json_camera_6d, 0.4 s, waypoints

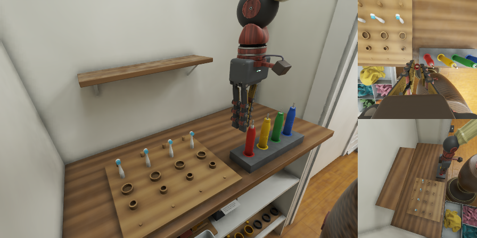R 185 8 500, 6 88 47, 84 -30 46, 15. Base. Camera 432, -7 -88 -47
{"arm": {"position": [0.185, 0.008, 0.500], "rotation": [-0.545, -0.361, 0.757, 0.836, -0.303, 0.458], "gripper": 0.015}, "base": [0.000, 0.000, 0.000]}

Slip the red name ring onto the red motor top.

{"arm": {"position": [0.223, -0.030, 0.506], "rotation": [-0.494, -0.374, 0.784, 0.866, -0.290, 0.407], "gripper": 0.000}, "base": [0.000, 0.000, 0.000]}
